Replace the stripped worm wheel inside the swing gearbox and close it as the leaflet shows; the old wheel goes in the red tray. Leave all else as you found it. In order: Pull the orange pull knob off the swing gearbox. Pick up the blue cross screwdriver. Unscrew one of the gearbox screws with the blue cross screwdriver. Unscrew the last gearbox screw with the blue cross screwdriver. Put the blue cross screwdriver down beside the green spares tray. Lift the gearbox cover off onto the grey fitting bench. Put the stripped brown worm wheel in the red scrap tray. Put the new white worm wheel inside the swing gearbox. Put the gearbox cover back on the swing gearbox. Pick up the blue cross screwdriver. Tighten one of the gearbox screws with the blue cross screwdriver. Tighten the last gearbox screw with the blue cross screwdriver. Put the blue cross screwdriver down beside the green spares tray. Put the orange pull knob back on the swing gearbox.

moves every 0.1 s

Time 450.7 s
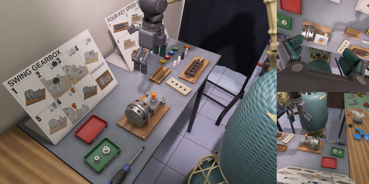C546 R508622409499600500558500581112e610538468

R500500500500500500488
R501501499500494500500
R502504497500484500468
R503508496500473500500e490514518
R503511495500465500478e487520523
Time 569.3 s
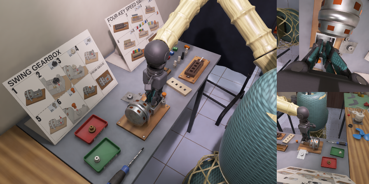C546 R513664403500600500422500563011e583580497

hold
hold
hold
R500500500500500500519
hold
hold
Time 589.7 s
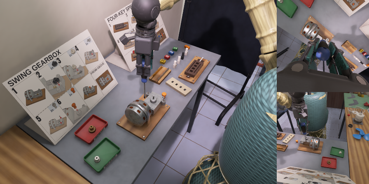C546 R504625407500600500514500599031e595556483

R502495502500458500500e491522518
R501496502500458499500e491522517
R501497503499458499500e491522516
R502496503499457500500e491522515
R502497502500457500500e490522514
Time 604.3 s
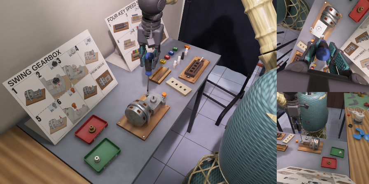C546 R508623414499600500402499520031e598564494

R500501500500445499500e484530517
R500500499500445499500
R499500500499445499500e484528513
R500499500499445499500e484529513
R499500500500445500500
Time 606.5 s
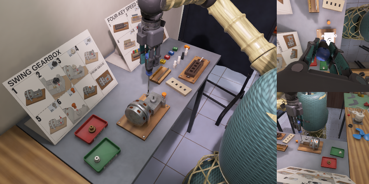C546 R508623415500600500561501421031e579598506

R500506500500504500500
R500505501500523500500e505495501
R500502500500542500500e510485499
R501502500500551499500
R501502500500553499500e514476496
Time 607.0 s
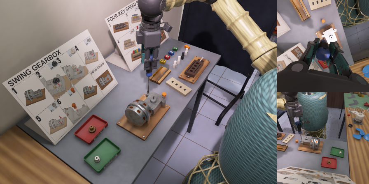C546 R508625415500600500511500401031e583592505

R501502500500553500500
R501501500500552500500e513476493
R500502499501553499500
R500502499501554499500e513475490
R501502499501555500500
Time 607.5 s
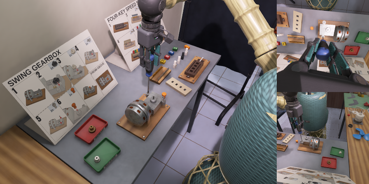C546 R508625415500600500421500439031e591578501

R501502499501555500500e514473487
R500502499501555499500
R500502499501555499500e513472483
R500502499501555499500
R500502500501555499500e513472480
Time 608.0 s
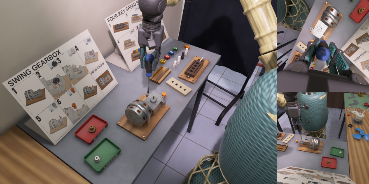C546 R508625414499600499408500539031e599562493

R500502500501555499500
R500502499501556499500e514470474
R501502499501558499500
R501502499501558499500e513469467
R500502499501557499500
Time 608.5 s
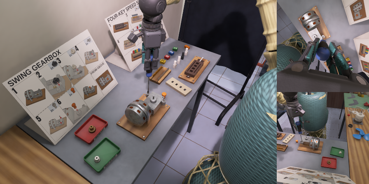C546 R508625414499600499492501600031e608546479

R500502499501558499500e511471461
R500502499501558499500
R500502500501558499500e510473453
R500502500501558499500
R500502500501558499500e508476446
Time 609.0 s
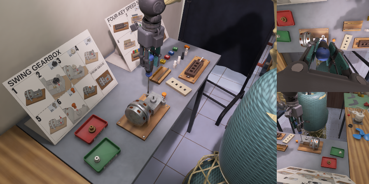C546 R508625414499600499586501551031e615531455

R500502499501553499500
R500498499501533499500e503489470
R501495499501508499500e500501502
R501495501500484499500e495511531
R500498501500467500500e492517542
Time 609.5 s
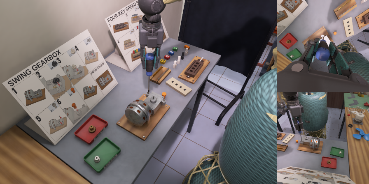C546 R508624414500600500599500513031e616528448

R499500500500457500500
R500500498500450499500e489523542
R500500499499445499500
R500500500499443500500e486529544
R500500500499444500500
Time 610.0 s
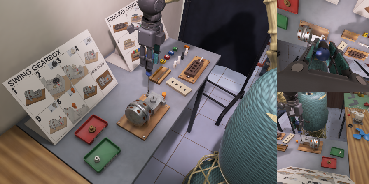C546 R508623414500600500545500589031e610541472

R500500499499450500500
R500500499500455500500
R501500499500454500500
R501500499500448499500
R500500500500444499500e484529525
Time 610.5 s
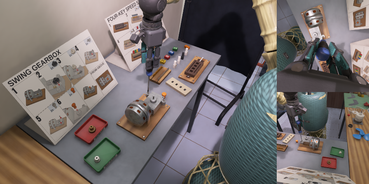C546 R508623414500600500453500588031e604553485

R499500500499444500500
R500501500499445500500e484530522
R500500500500445500500
R500500500500445500500e484528517
R500500500500445499500
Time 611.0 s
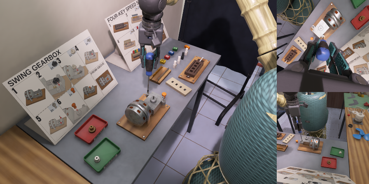C546 R508623415499600500400499501031e595569497

R500500500499445499500e484529513
R499500499499445500500e484530512
R499500500500445500500e484528510
R500500499500446500500
R500500499500447500500e485525507
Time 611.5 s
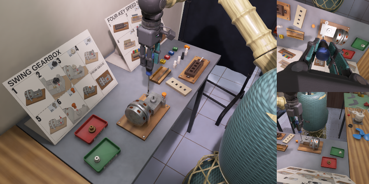C546 R508623415500600500450500414031e587584503

R500500499500448499500
R499500500499448499500e484526505
R499500499499447500500
R499500500500447500500e485525503
R500499499500460500500
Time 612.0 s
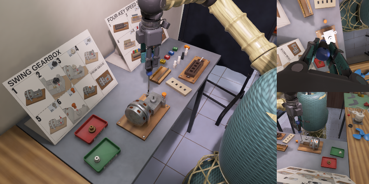C546 R508623415500600500547500412031e579598506

R500500499500481500500
hold
hold
hold
R499500500
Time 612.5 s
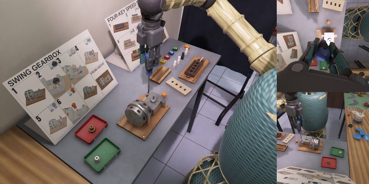C546 R508623415500600500561500421031e578600506

R498501500
R498504500
R499505500500504500500
R500504500500523500500e504495500
R501502500500542500500e510485499
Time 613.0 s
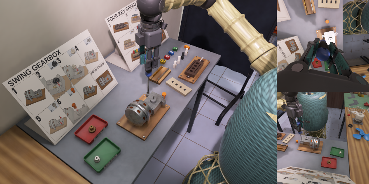C546 R507624415500600500540500408031e578599506

R501502500501551500500e514478498
R501502500501553500500
R501501500500553500500e514476496
R502501500500552500500
R501502500500552500500e513477493
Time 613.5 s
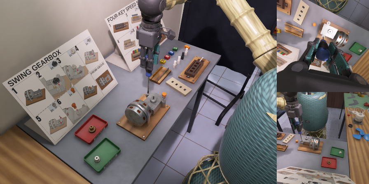C546 R508625415499600500444499417031e587586504

R501502499501553500500
R500502499501553499500e512475490
R501502499500554500500
R501502499500554500500e513474487
R500502498501555500500
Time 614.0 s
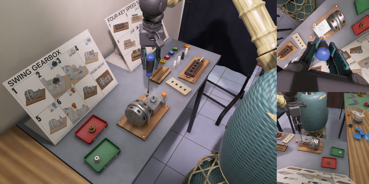C546 R509625415499600500400499506031e595572499

R499502498501555499500e512472482
R500502499501555499500
R500502499500555500500e513472480
R500502499501556500500
R499502499501557499500e513471473
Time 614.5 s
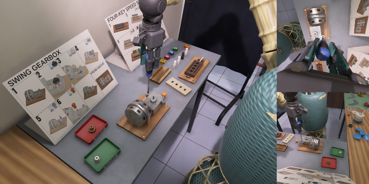C546 R508625414499600499458500591031e603555488

R499502499501558499500
R499502499501558499500e513470467
R500502499501558500500
R500502499501557500500e512471461
R500502499501557499500
